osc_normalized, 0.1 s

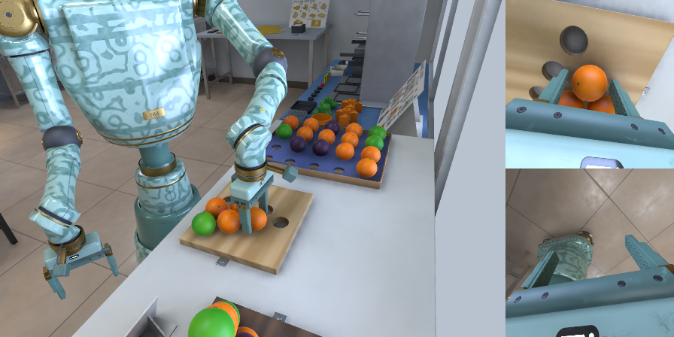R 360 -283 767, 0 0 -100, 0 -100 0, 110. L 512 104 892, 0 0 -100, 51 -86 0, 68. Base. Camera 1024 -159 1385, -75 39 -53, 49 87 -6

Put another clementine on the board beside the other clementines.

[0.000, 0.000, 0.000, 0.000, 0.000, 0.000, -1.00, 0.013, 0.030, 0.083, 0.000, -0.015, -0.043, -0.23, 0.000, 0.000, 0.000]
